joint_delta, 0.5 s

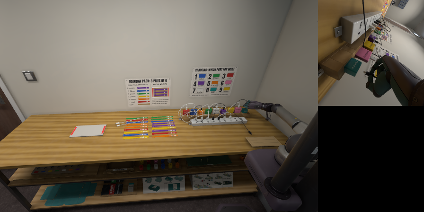R joints 56 110 102 52 144 -50 15, 777 -170 126, 96 11 -26, -12 99 0, 0, tips 18 36 106, 19 56 108, 7 45 62, -11 44 55, -22 42 50. Torso joints 718. Base. Camera -397 624 823, 85 1 -52, 1 -100 0

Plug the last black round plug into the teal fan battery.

R502502498505498508502499t501508496i502491494m500500501r500500501l500500500 B500500500
